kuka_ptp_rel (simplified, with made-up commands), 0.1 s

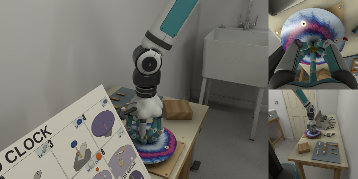R joints -38 51 99 0 30 108, 485 332 52, 0 0 -100, 35 -94 0, 20, tips 0 -18 146, 17 -6 146, 10 14 146, -12 15 146, -17 -6 146. Torso joints 835. Base. Camera 192 906 524, 45 -78 -43, -86 -50 1

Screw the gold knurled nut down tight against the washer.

PTP_REL {A1 0.02, A2 0.02, A3 -0.04, A4 -0.07, A5 0.09, A6 11.37}
GRIP(5.3)
